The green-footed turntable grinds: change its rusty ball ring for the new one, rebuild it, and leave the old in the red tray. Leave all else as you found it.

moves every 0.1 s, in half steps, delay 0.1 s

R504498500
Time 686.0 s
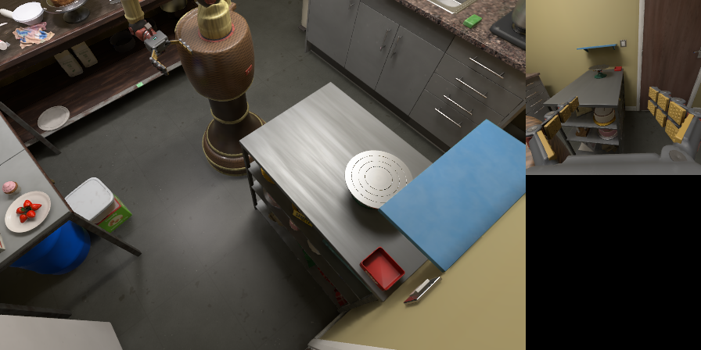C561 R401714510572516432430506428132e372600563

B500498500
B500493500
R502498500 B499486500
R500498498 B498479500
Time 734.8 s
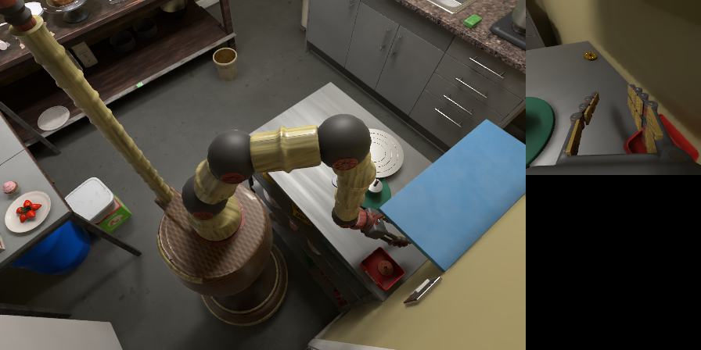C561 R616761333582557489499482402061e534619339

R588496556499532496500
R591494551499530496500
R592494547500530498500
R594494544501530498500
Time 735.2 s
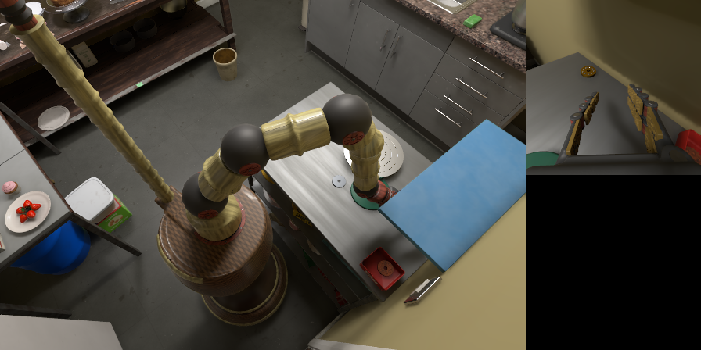C561 R633761343579555472479481404061e538624352

R595494542501528498500
R597494540499526496500
R592494537499526496500
R583496533501524498500
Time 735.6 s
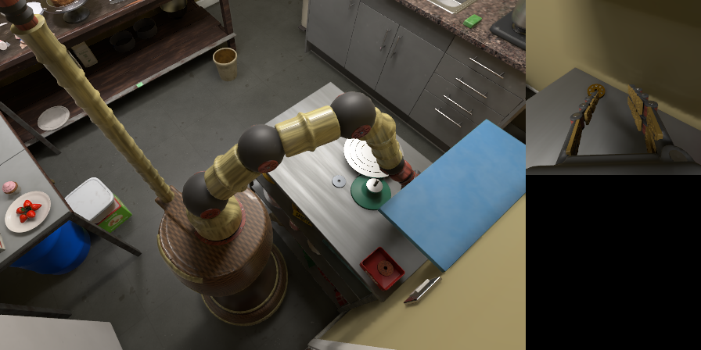C561 R656762353571554454457481412061e547638366

R564494525501518498500
R541494514500512498500
R520494505500506498500
hold
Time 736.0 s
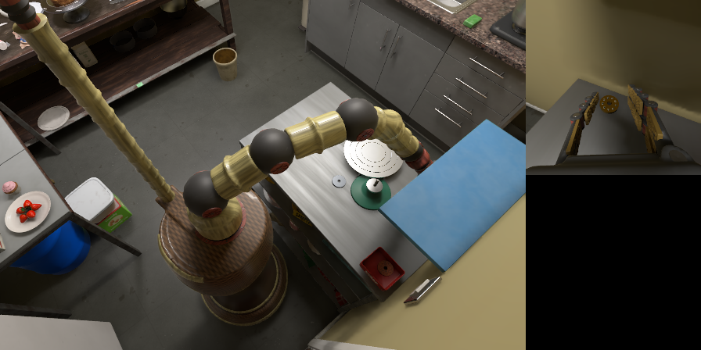C561 R666762358566554447448482417061e551647369

R498494499
hold
hold
R503508497500500500509
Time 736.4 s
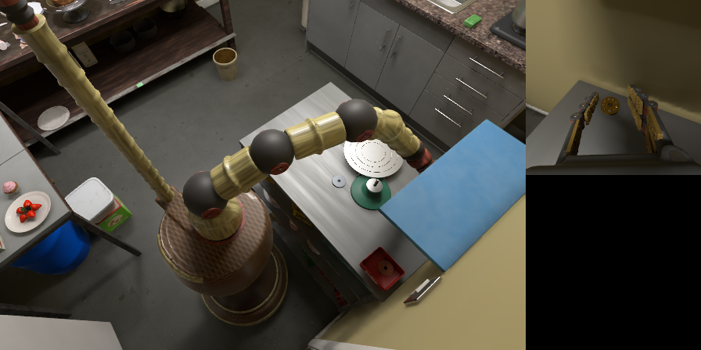C561 R667761358566553447447482417061e551648369

R506516492
R510526489
R512526489
R510528489
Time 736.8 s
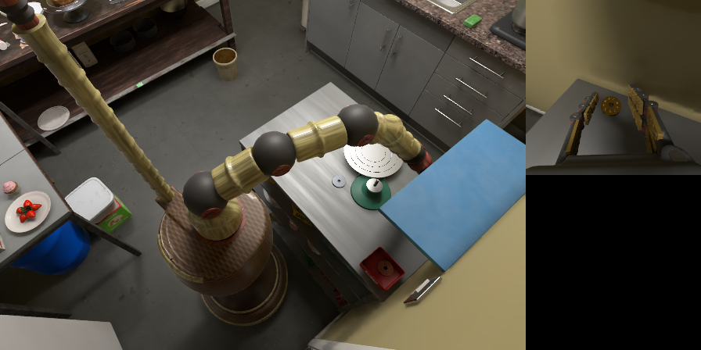C561 R669767356565554447447482417067e553654369

R508526490
R506528492
R503528495500500498500
R500524498
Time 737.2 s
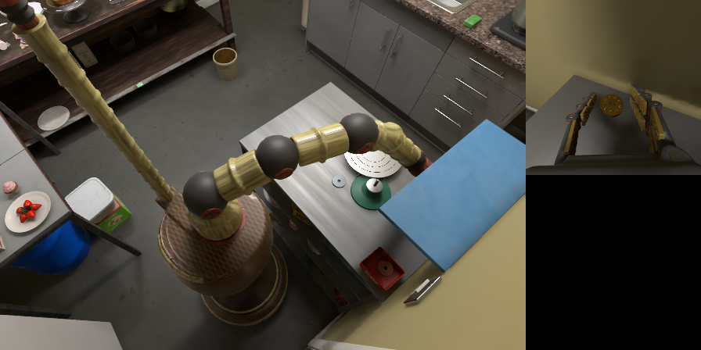C561 R671773354566554447447482417070e555659368

R496520501
R496508501
hold
hold
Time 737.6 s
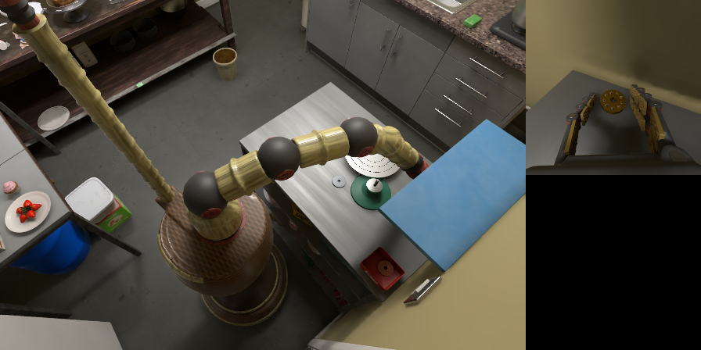C561 R672777354566553447447482417070e555664368

hold
hold
hold
hold
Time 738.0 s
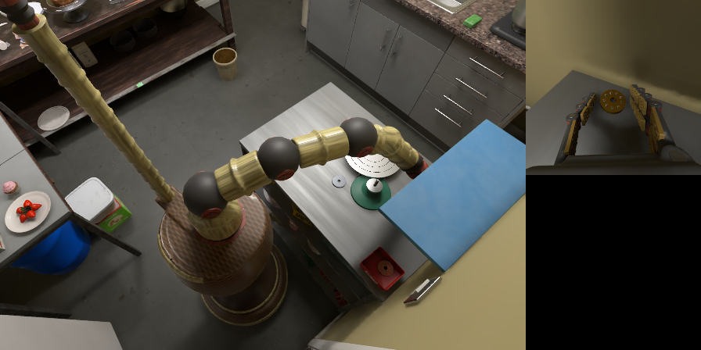C561 R672778354566553447447482417070e555664368

R496494501
hold
hold
hold
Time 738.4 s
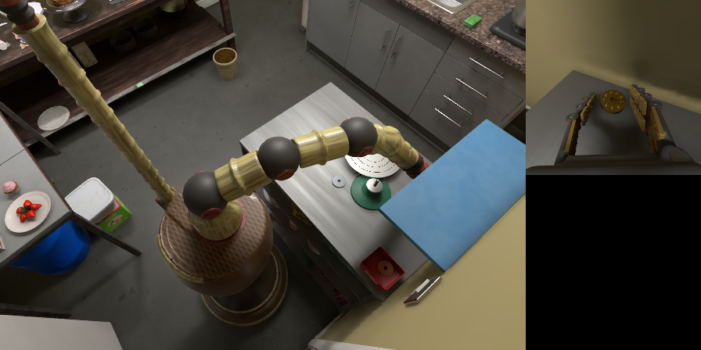C561 R672777354566553447447482417070e555664368

R496496499498500500474
R496498499
hold
hold
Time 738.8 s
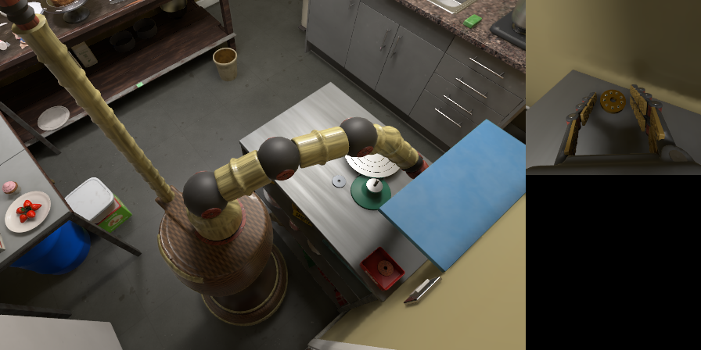C561 R671777354566553446447481417069e555664368

hold
hold
hold
hold
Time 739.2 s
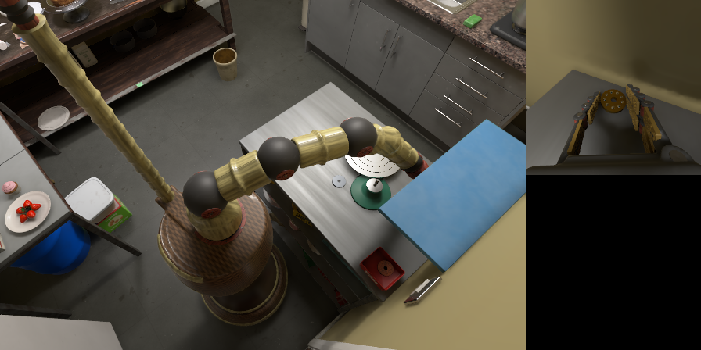C561 R671778354566553446447481417053e555664368

R496484501
R492470502
R477448508500498500500
R456436513500496500500
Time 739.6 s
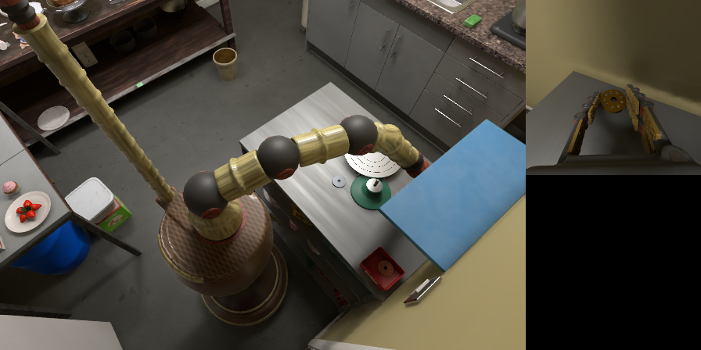C561 R670773355566553447448481417052e554658369

R433434521500494500500
R418438525500494500500
R410442529500494500500
R409444531498494500500
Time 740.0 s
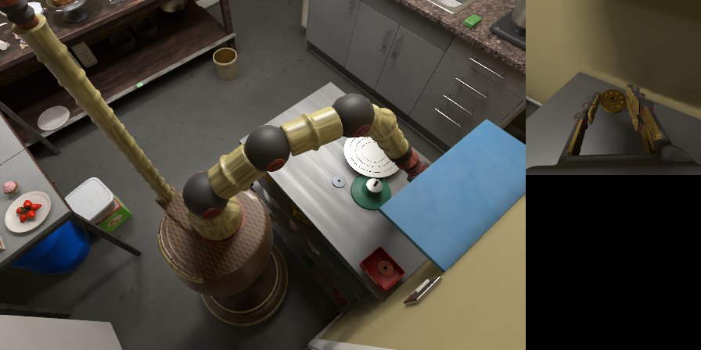C561 R654760361569553451453482414052e545639371

R409444531498494500500
R409444531500494500500
R406446530500494502500
R404450530500492502500
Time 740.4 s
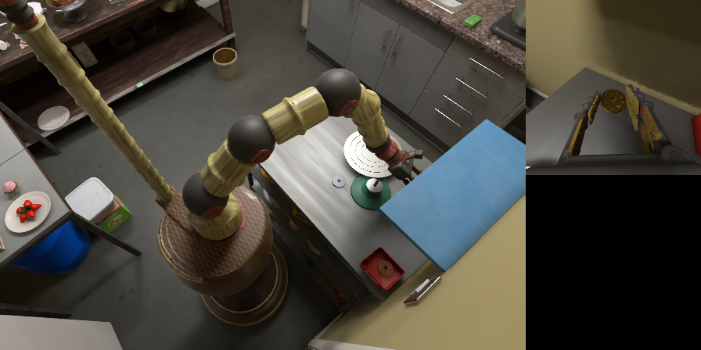C561 R637750367572553454457482412052e537626373

R405454532500492500500
R403460531500494500500
R399470534498494500500
R400482536498492500500
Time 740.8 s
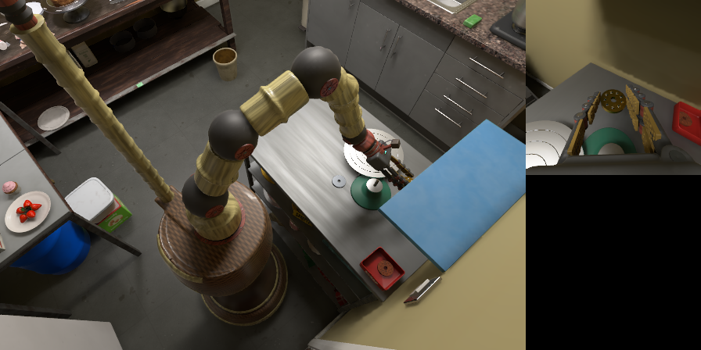C561 R614741374575553459464481409052e520610376

R407502532500492500500
R420516526500494500500
R443522519500496500500
R468518510
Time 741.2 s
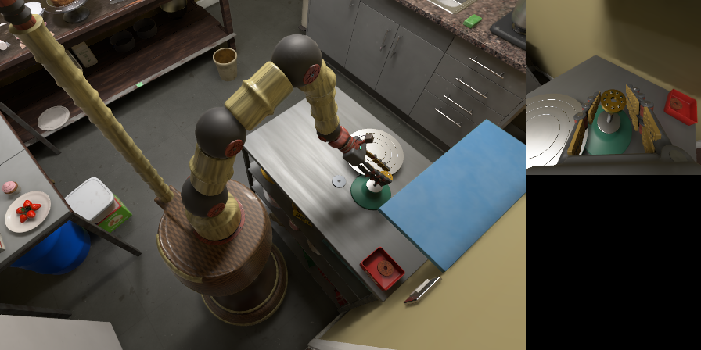C561 R598743380576553463468481407052e513608380

R488508503
R496502499
Re517496512
R498496499
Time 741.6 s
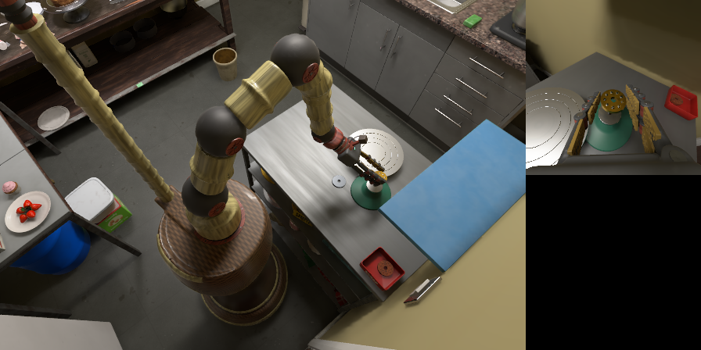C561 R596745381577553463468481407052e513610382

hold
hold
hold
hold
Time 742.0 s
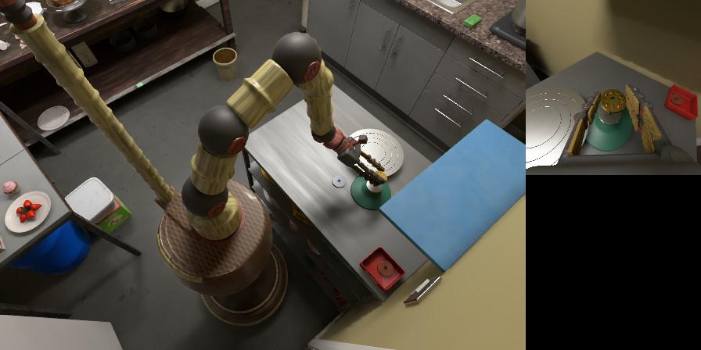C561 R596745381577553463468481407052e513609383

hold
R500498498
hold
hold
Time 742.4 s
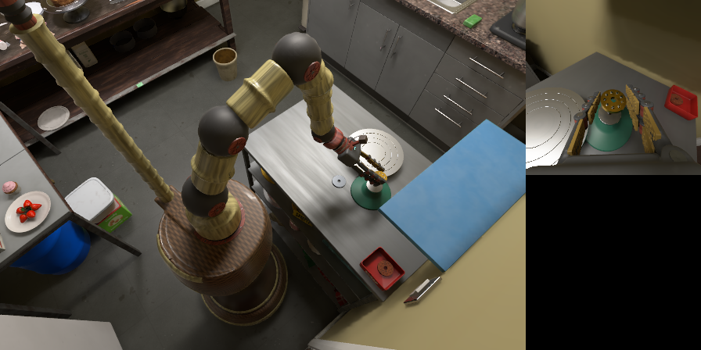C561 R596745381577553463468481407052e513609383

hold
R498504499
R498512500500498500500
R498518500
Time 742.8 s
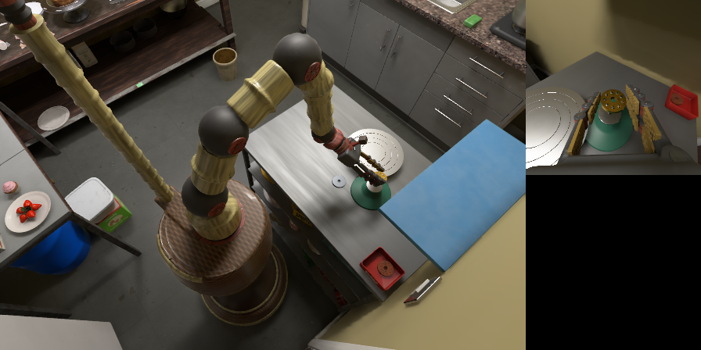C561 R596746381577553463468481407052e514610383

R498520500
R500522500
R498526500
R498534499
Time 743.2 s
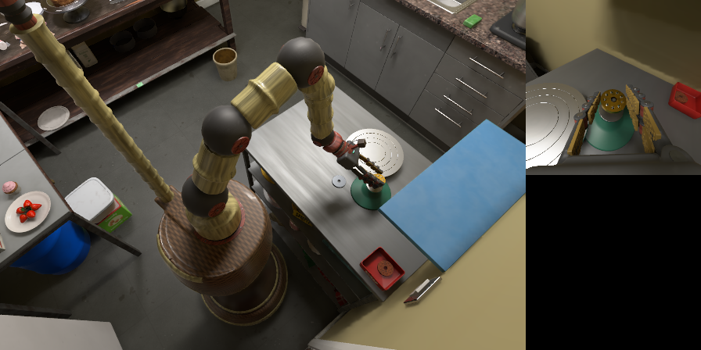C561 R596751381577553464469481407052e516614385

R498536499
R498528499
R498518500
Re515512517
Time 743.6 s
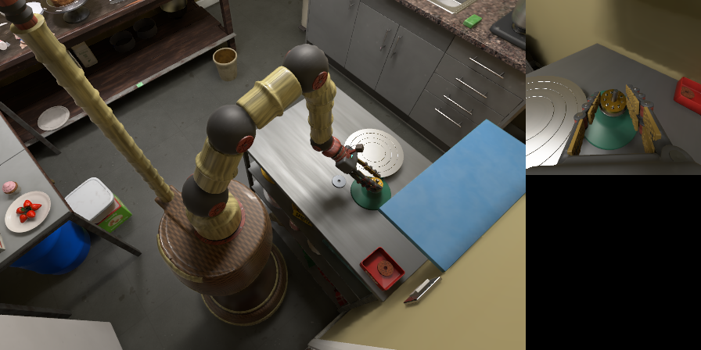C561 R596759381577553464469481407052e520621387

R498500499
hold
hold
R498498499500500500521
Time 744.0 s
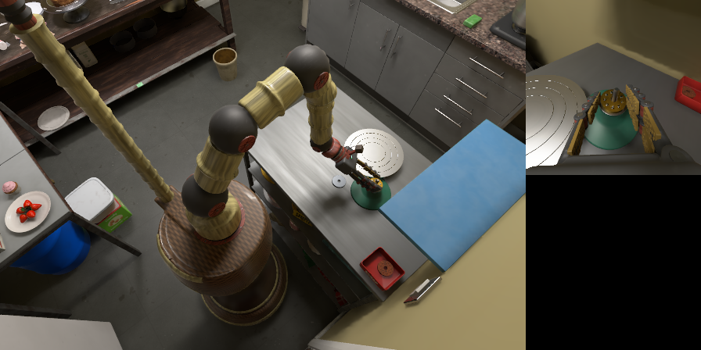C561 R596759381577553464469481407052e520621388

hold
hold
hold
hold
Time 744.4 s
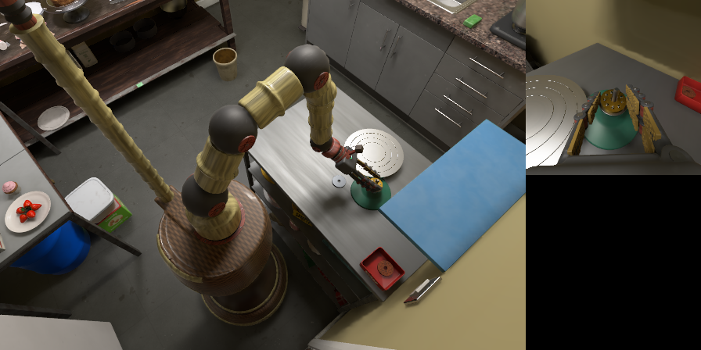C561 R596759381577553464469481407053e520621388

hold
hold
hold
R498494499
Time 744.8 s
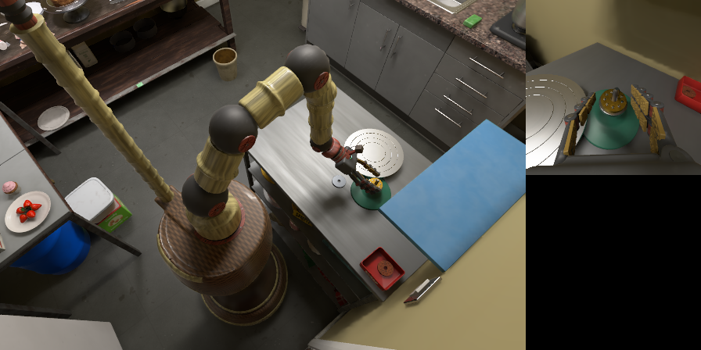C561 R596760381577553464469481407073e520621388

R498484499
R496470501
R486452503500502500500
R471446509500504502500
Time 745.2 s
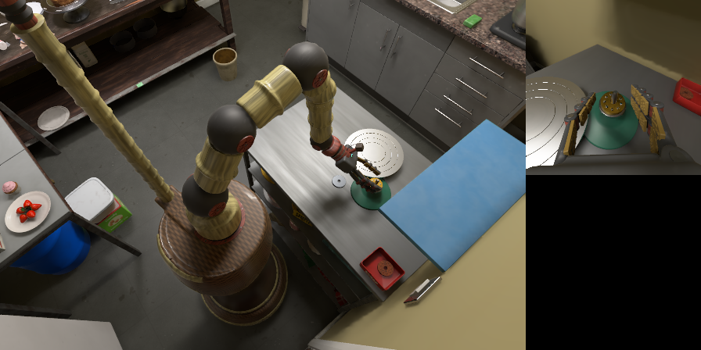C561 R595754381577553464469481407073e517617387

R444472522503504503500
R418508535501506506500
R405532540501508506500
R407536542501508506500
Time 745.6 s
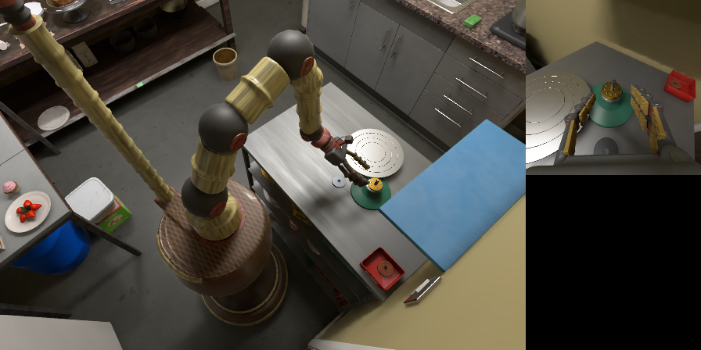C561 R580754388573556461465482408073e509614393

R412536537501508506500
R421532530503508505500
R443522520
R466514511501502504500
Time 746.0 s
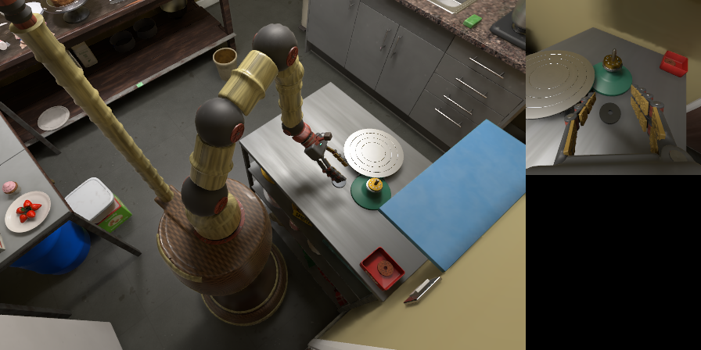C561 R564760395570558458461482410073e501617403

R484506504
hold
hold
R501498496
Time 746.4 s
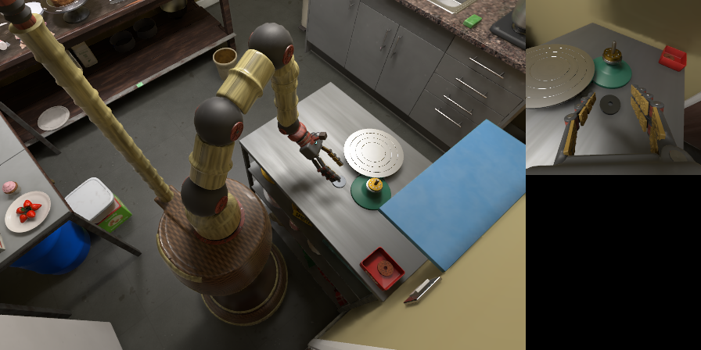C561 R562761396569559458461481410073e500618404

R501500496
R505508495
R509518494
R516534490
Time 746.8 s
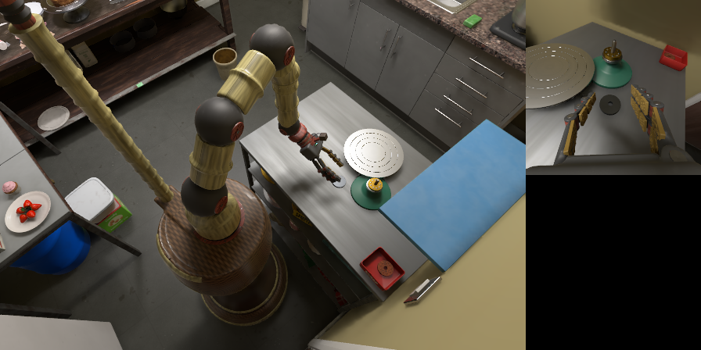C561 R563764395569559458461481410073e501620404

R519546487
R514546490
R507538494502500500500
R501526496
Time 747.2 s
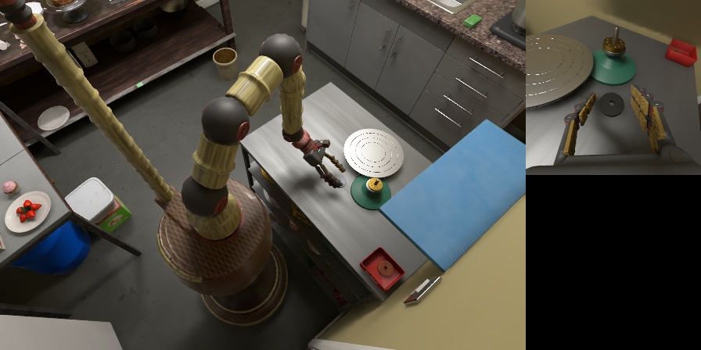C561 R566773394569559458461481410073e506629407

R499518496
R500510498
hold
hold
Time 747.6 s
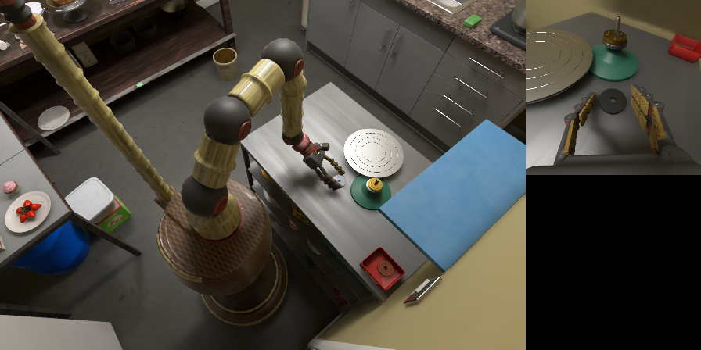C561 R566776394569559458461482410073e507631407

Re511500510
hold
hold
R501500496500500502475
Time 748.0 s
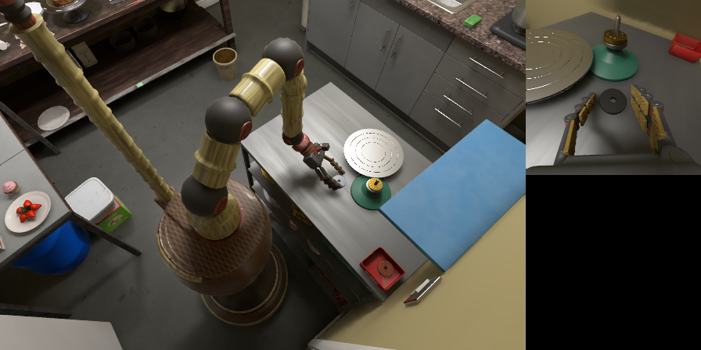C561 R566776394569559459461482410073e507631408

R501502496
hold
R501502496498500500500
hold
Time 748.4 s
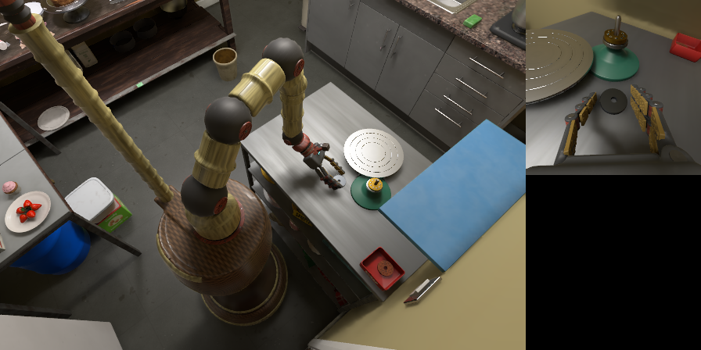C561 R566776394569560459462483409069e508631408

hold
hold
hold
hold
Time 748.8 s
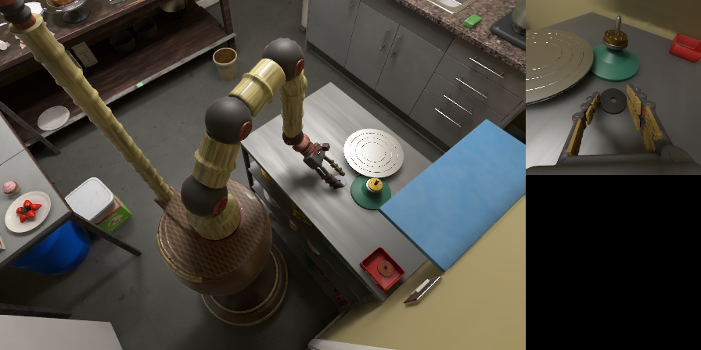C561 R566776394569559459461482409056e508631408

hold
R499488496
R499472494
R507446494500500500490
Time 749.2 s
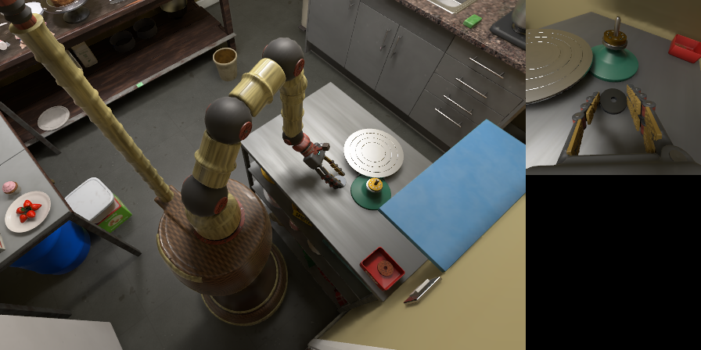C561 R566775393569559458461481410056e507631408

R510426491
R520408489500498500500
R529398484500496500500
R538396480500496498500
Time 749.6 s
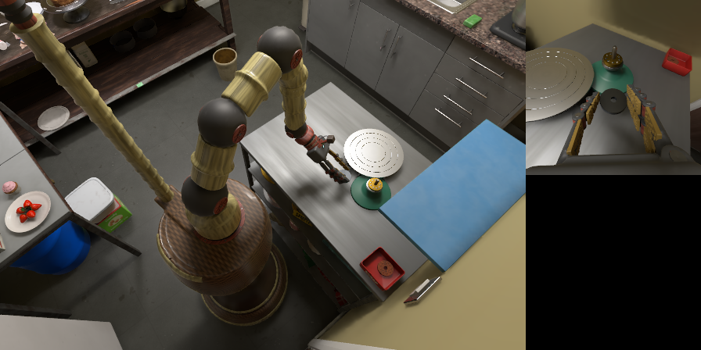C561 R569759392569560460463482409056e505618401

R548400478500496498500
R565424471500494498500
R580454465500494498500
R585490462500496498500
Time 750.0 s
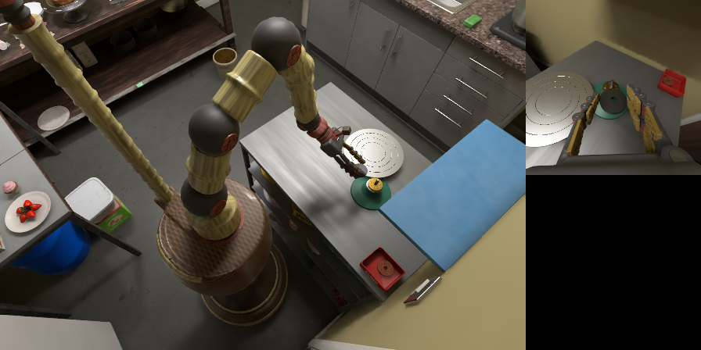C561 R581741387571560463467482407056e503603386

R580512467500496498500
R556520476
R531514484
R511504493
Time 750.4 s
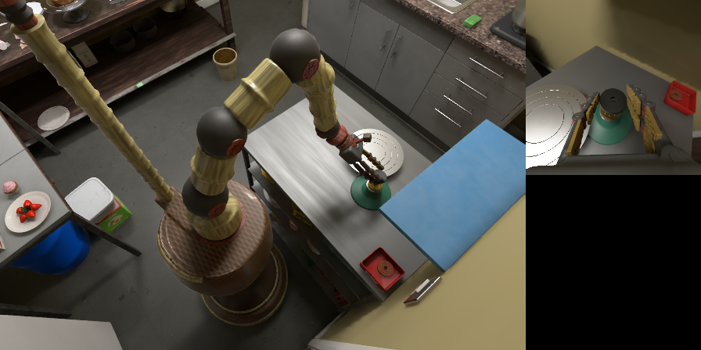C561 R596744381572559464468482407056e512605380

R499498496500498500500
hold
hold
hold
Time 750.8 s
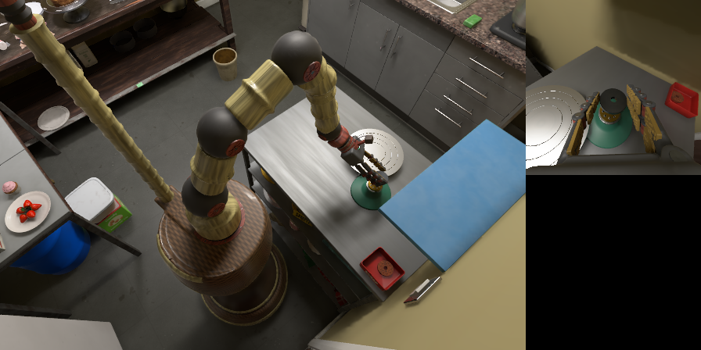C561 R597745380572560465469482407056e513606380

hold
R499498502
hold
hold
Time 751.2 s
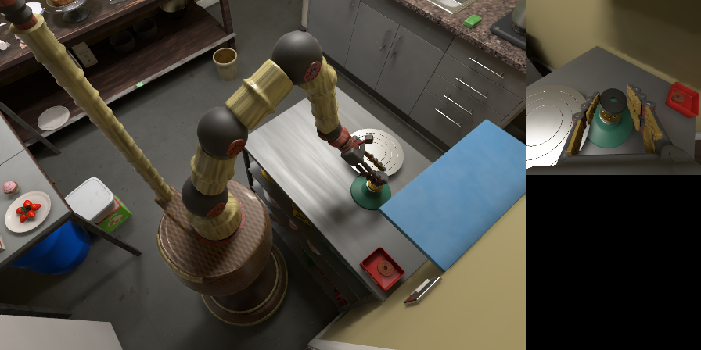C561 R597745381572560465469482407056e513606380

hold
R494504500
R492512500501500498500
R494518500
